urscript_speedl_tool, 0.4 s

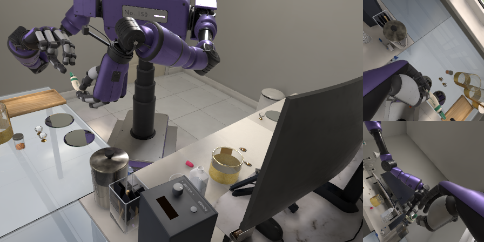R -450 468 1109, 57 48 -67, 58 -81 -9, 23, tips 26 57 218, 41 107 219, 11 106 219, -17 70 115, -37 68 104. L -340 525 993, -67 51 54, -18 -82 55, 0, tips 26 -69 217, 41 -93 219, 11 -93 218, -18 -75 98, -39 -73 89. Camera 806, 6 53 85, 99 -11 0

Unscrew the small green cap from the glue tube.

speedl(in_tool([0.011, 0.000, 0.057, -0.08, -0.06, -0.01]), a=5) # right
rq_move(220) # right
set_thumb([0.000, 0.000, 0.000]) # right
set_index([0.000, 0.000, 0.000]) # right
set_middle([0.000, 0.000, 0.000]) # right
set_ring([0.000, 0.000, 0.000]) # right
set_little([0.000, 0.000, 0.000]) # right
speedl(in_tool([0.000, 0.000, 0.000, 0.00, 0.00, 0.00]), a=5) # left
rq_move(255) # left
set_thumb([0.002, -0.006, -0.001]) # left
set_index([0.000, 0.002, -0.001]) # left
set_middle([0.000, 0.000, 0.000]) # left
set_ring([0.000, 0.000, 0.000]) # left
set_little([0.000, 0.000, 0.000]) # left
